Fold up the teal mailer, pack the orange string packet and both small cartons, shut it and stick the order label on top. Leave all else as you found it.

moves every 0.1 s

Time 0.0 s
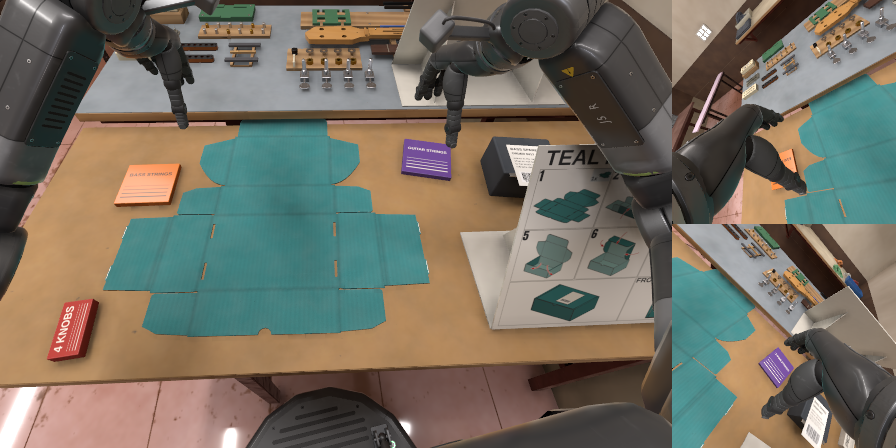C556 R540579357500600500479500598096t515488623i521606624m504606625r487607622l472604602e604573303 L439578365500600500522500402096t515512623i521394624m504394625r487393622l472396602e405572286 E488550

R499499499 L499499499r500501500
R500496498 L493503486500507500500t500494501i500506501m500506500r500506500l500504502
R502491496 L482509468500519500500t500489501i500511501m500512500r500512500l500509504
R503486495 L472514454500527500500t500489501i500512501m500512500r500512500
R502485494e503490501 L470514449500530499500t500488500i500511500m500512500r500512500
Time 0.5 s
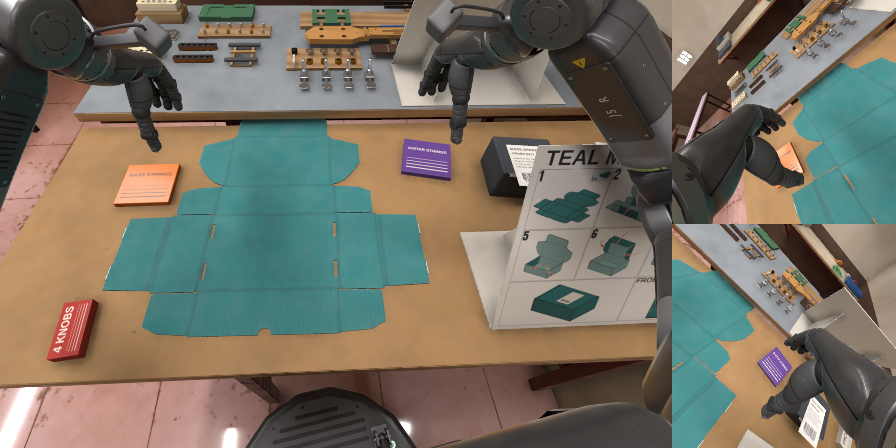C556 R540576356500600500479500598096t515488623i521606624m504606625r487607622l472604602e604572303 L433582354499600500500500400082t515502624i521405626m504405625r488404622l472403606e394578277 E488550

R503485495e505487500 L471515449500530499500t500493501i500503500m500501500r500505500l501505502
R504486496e505487500 L472515450500530500500t500480500i500509500m500505500r500504500l501505503
R504486496e504488500 L473515451500530500500t500498500i500502500m500503500
R504486496e504488500 L473515450499530500500t500490499i500506500m500505500
R504486495e505488499 L472515449499530499500t500508499i500498500m500501500
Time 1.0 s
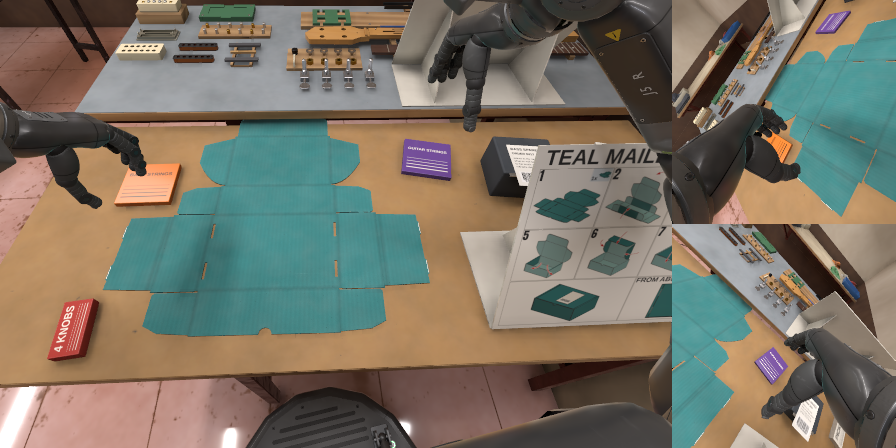C556 R543569354500600500479500598096t515488623i521606624m504606625r487607622l472604602e607565303 L418591326499600500445500417058t515487625i521415626m504413625r488411622l473409609e377583250 E488550

R505486495e504488499 L472515450499530499500
R504486495e505488498 L472515450500530500500t500507500
R504487496e504488498 L472515451500530500500
R504487496e503489499 L472515450499530500500
R505486496e503489499 L472515450499531500500
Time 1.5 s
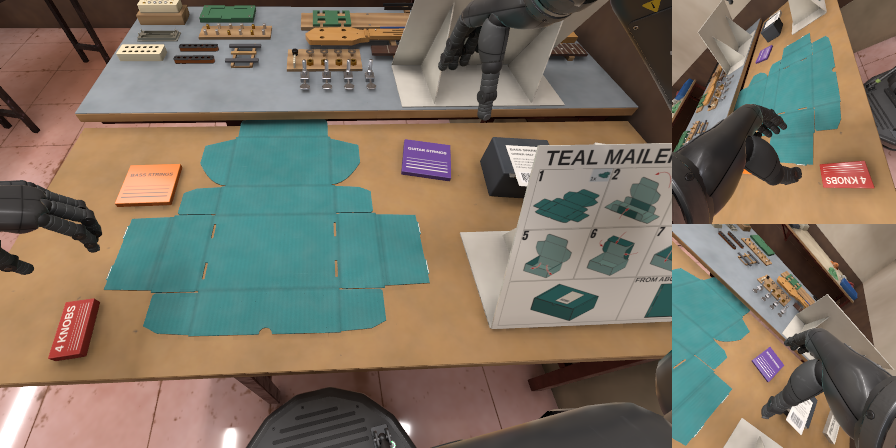C556 R545562353500600500479500598096t515488623i521606624m504606625r487607622l472604602e609559303 L403599301500600501410500456067t515494624i521412626m504412625r488411622l473409609e369580226 E488550

R505486495e504489498 L475523455499528500500
R504486496e504488498 L480533464499522499500
R503490497 L487531476499514500500
R502495498 L495516489500506500500
hold
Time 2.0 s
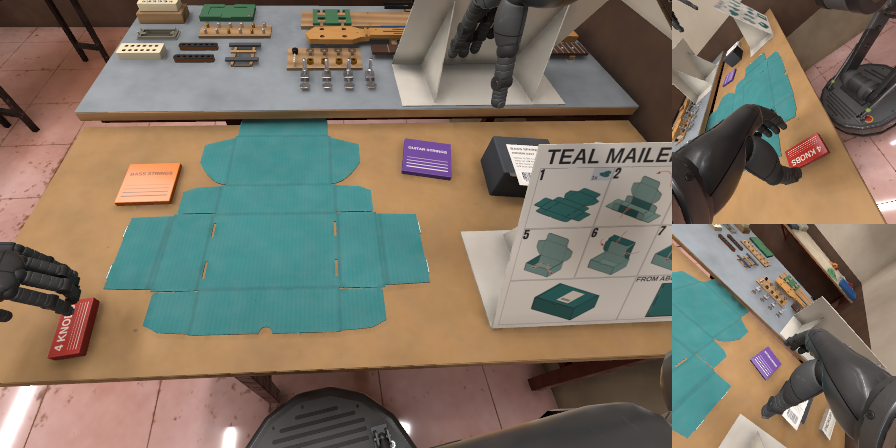C556 R546557351500600500479500598096t515488623i521606624m504606625r487607622l472604602e610555302 L396611288500600501402500483067t515494624i521412626m504412625r488411622l473409609e367576213 E488550

hold
hold
hold
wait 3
L501513500
L501528500499501500500
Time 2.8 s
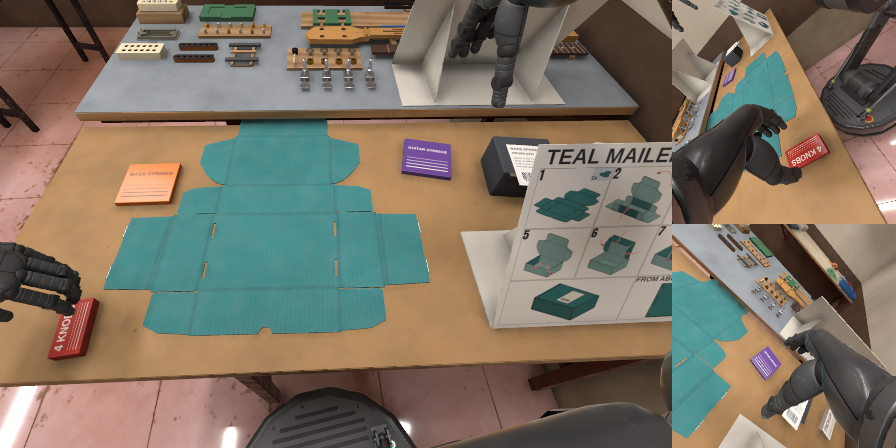C556 R546557351500600500479500598096t515488623i521606624m504606625r487607622l472604602e610555302 L396612289500600501402500482067t515494624i521412626m504412625r488411622l473409609e367577213 E488550

L502535500
L501533501
L501527501
L501521500
L501511499
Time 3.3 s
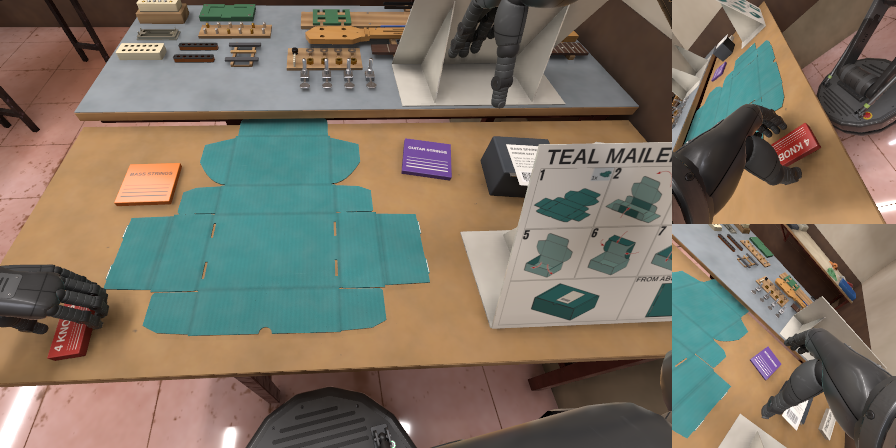C556 R546557351500600500479500598096t515488623i521606624m504606625r487607622l472604602e610555302 L397628289500600499401500483067t515494624i521412626m504412625r488411622l473409609e370584213 E488550

hold
L500499500
hold
R501499500
Lt500495500i500504500m500505500r500505500l500506501
hold
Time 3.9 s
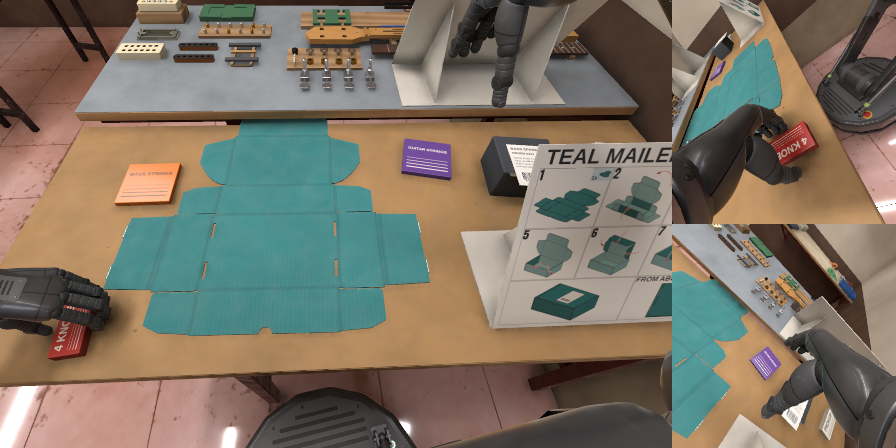C556 R546557351500600500479500598096t515488623i521606624m504606625r487607622l472604602e610555302 L397629289500600499401500483062t515492624i521414626m504415625r488414622l473413610e370584213 E488550

Li500504500m500505500r500505500l500505500
Lt500496500i500504500m500505500r500505500l500503500
Lt500496500i500504500m500505500r500505500l500503500
Lt500496500i500504500m500505500r500505500l500504500
Lt500496500i500505500m500505500r500505500
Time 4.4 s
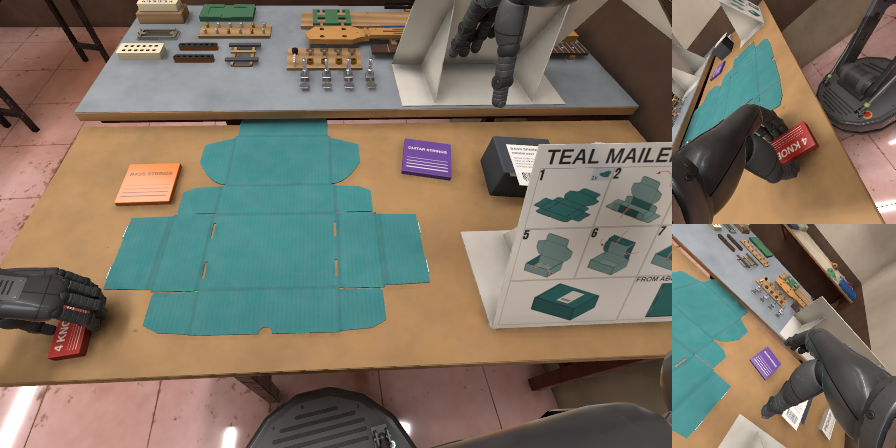C556 R546557351500600500479500598096t515488623i521606624m504606625r487607622l472604602e610555302 L397629289500600499401500483050t515486624i521420626m504422625r488421622l473419610e370584213 E488550

Lt500496500i500505500m500505500r500505500l500503500
Lt500496500i500506500m500505500r500505500l500503500
Lt500496500i500506500m500505500r500505500l500504500
Lt500501500i500506500m500500499r500505500
Lt500496499i500502499m500501499r500505500l500506500
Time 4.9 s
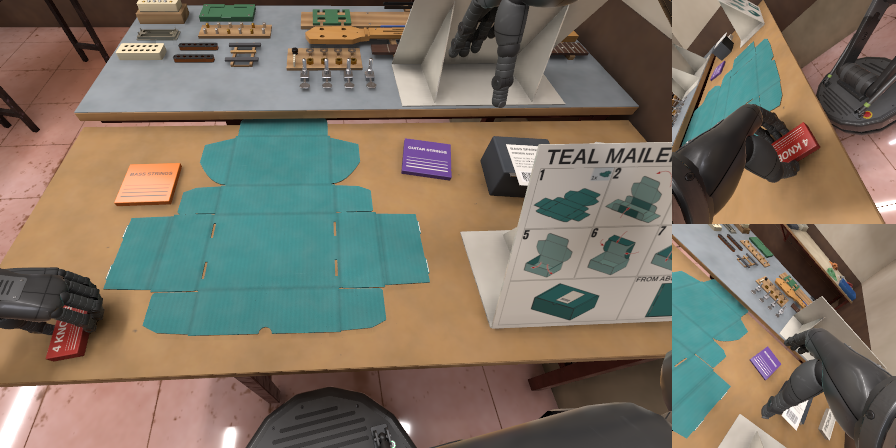C556 R546557351500600500479500598096t515488623i521606624m504606625r487607622l472604602e610555302 L397629289500600499401500483043t515485625i521428626m504427625r488429622l473425609e370584213 E488550

Lt500491499i500503499r500501500l500506500
Lt500485498i500504499m500503500r500501500
hold
Li500506499m500504499r500502499l500501500
Li500507499r500503499
hold
Lr500502500
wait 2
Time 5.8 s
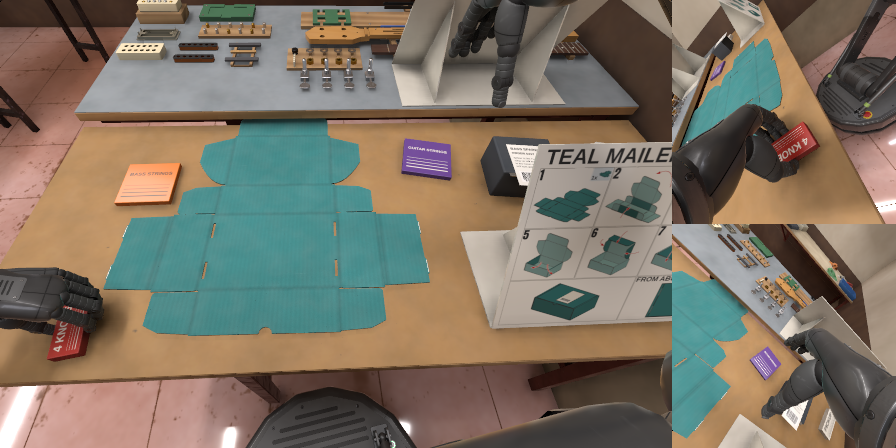C556 R546557351500600500479500598096t515488623i521606624m504606625r487607622l472604602e610555302 L397629289500600499401500483040t516483624i521427626m504428625r487428622l473431610e370584213 E488550

L500489500
L500477500
L500460500
L501449502500499500500
L501448513500494500500
